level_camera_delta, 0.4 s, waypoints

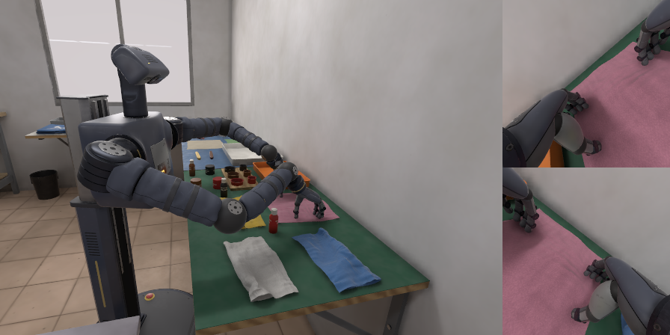R 234 507 925, 0 100 5, 96 -1 27, 69, tips 15 3 124, 21 86 125, 4 89 125, -13 87 122, -27 89 109. L 196 507 1105, 2 100 -4, -99 1 -15, 69, tips 15 -3 125, 21 -86 125, 4 -89 125, -13 -88 122, -27 -84 111. Base. Camera 522, 1 33 95, 100 -3 0

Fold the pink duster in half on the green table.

R500501500500500500477t500506500i500492500m500493500r500492500l500492500 L500501500500500500477t500495500i500508500m500506500r500508500l499498499 B500500500
